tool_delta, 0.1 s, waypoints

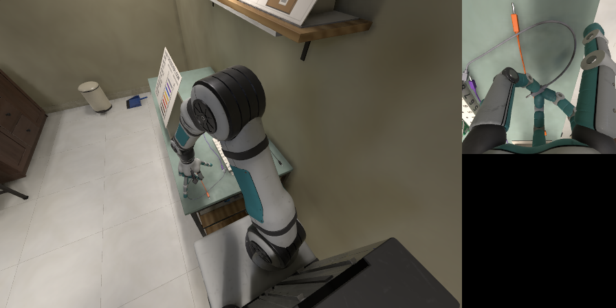R -186 727 435, 0 100 0, -86 0 51, 8, tips 0 -11 132, 99 -32 140, 7 10 133, -7 10 133, -102 -33 139. Base. Head -25 51. Camera 780, 0 78 63, 100 0 0

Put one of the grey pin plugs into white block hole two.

R520489409501500501492t500502498i494501503m498497498r502497498l500500500 B500499500 E501500
